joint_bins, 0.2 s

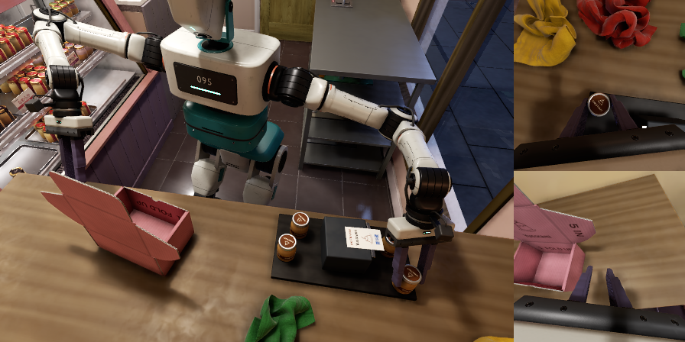R joints 128 61 -120 122 -93 58 65, 500 -213 146, 50 21 -84, 1 -97 -24, 32. L joints 139 107 -123 95 -110 84 20, 373 663 59, 32 19 -93, 51 -86 0, 48. Torso joints 285. Base. Camera 811 452 767, -63 -27 -73, -40 91 1

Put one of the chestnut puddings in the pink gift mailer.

128 128 128 128 128 128 128 64 127 120 145 126 133 145 127 71 128 128 128 128
